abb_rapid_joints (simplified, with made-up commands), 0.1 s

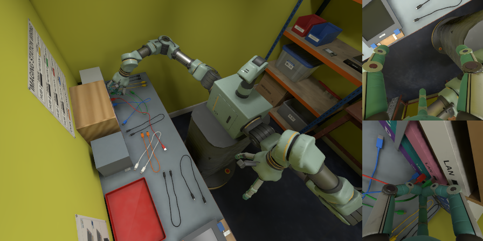R joints 119 68 -111 97 -121 83 -107, 569 -458 939, 50 -7 -86, 33 -90 27, 1, tips 0 -9 133, 4 4 130, -9 6 133. L joints 155 63 -103 114 -114 160 -101, 270 334 1126, 0 0 -100, 0 -100 0, 142, tips 0 82 147, 71 -41 147, -71 -41 147. Torso joints 222. Base. Camera 630 328 1714, -34 -45 -82, -86 49 9
T_ROB_R: MoveAbsJ [119.2,67.8,-111.4,97.4,-121.2,82.7,-106.9], v10, fine, tool0;
T_ROB_R: g_MoveTo 0.8;
T_ROB_R: Set_thumb [0.0,-8.7,133.2];
T_ROB_R: Set_index [4.4,3.7,129.9];
T_ROB_R: Set_middle [-8.8,6.0,132.7];
T_ROB_L: MoveAbsJ [154.5,63.1,-103.2,114.4,-113.5,160.0,-100.9], v10, fine, tool0;
T_ROB_L: g_MoveTo 142.1;
T_ROB_L: Set_thumb [0.0,82.0,146.6];
T_ROB_L: Set_index [71.1,-41.1,146.5];
T_ROB_L: Set_middle [-71.1,-41.0,146.5];
Set_torso [221.6];
Set_base [0.0,0.0,0.0];

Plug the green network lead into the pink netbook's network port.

T_ROB_R: MoveAbsJ [119.1,67.0,-111.6,96.6,-121.1,83.4,-106.5], v40, fine, tool0;
T_ROB_R: g_MoveTo 0.4;
T_ROB_R: Set_thumb [0.0,-1.0,127.8];
T_ROB_R: Set_index [0.3,0.4,126.5];
T_ROB_R: Set_middle [1.0,-0.3,125.3];
Set_base [0.2,0.0,0.0];
